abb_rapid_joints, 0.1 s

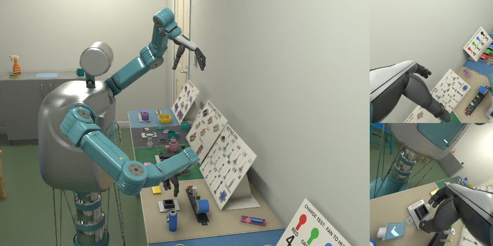R joints 61 35 -69 90 99 -80 -77, 400 -116 115, 0 0 -100, -56 83 0, 50, tips 15 14 124, 21 79 125, 4 79 125. L joints 129 0 -59 61 71 -115 56, 465 7 636, 0 0 -100, -100 0 0, 96, tips 15 12 123, 21 -106 124, 4 -106 125. Torso joints 362. Base. Camera 440 -1494 920, 1 94 -34, 100 0 2
T_ROB_R: MoveAbsJ [60.8,35.1,-69.0,90.4,98.8,-80.3,-77.2], vmax, fine, tool0;
T_ROB_R: g_MoveTo 50.0;
T_ROB_R: Set_thumb [15.2,14.0,124.2];
T_ROB_R: Set_index [21.2,79.3,125.3];
T_ROB_R: Set_middle [3.8,78.7,125.2];
T_ROB_L: MoveAbsJ [128.9,0.3,-58.8,60.9,70.8,-115.2,55.5], vmax, fine, tool0;
T_ROB_L: g_MoveTo 96.0;
T_ROB_L: Set_thumb [15.2,12.0,123.1];
T_ROB_L: Set_index [21.2,-105.7,124.2];
T_ROB_L: Set_middle [4.1,-106.2,125.3];
Set_torso [362.2];
Set_base [0.0,0.0,0.0];

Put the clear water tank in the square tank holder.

T_ROB_R: MoveAbsJ [62.0,34.2,-69.8,85.8,100.3,-86.5,-87.6], vmax, fine, tool0;
T_ROB_R: g_MoveTo 49.9;
T_ROB_R: Set_thumb [15.3,13.9,124.2];
T_ROB_R: Set_index [21.4,78.8,125.5];
T_ROB_R: Set_middle [3.8,78.9,125.3];
